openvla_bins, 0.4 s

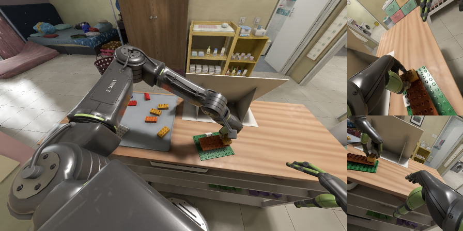R 405 228 386, -24 37 90, 24 -87 43, 96, tips 15 -12 123, 21 106 124, 4 106 125, -13 107 122, -28 104 102. L 237 94 520, 1 68 74, -98 14 -12, 14, tips 13 -28 124, 15 -68 125, 7 -45 63, -10 -43 56, -22 -42 51. Base. Head 33 47. Camera 510, 0 -68 -73

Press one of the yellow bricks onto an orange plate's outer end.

128 128 128 128 128 128 255 128 128 128 128 128 128 128 128 128 128 128 128 128 128 128 126 130 128 128 121 121 0 129 128 128 128 128 128 128 128 128 128 128 128 128 128 128 128 128 128 128 128
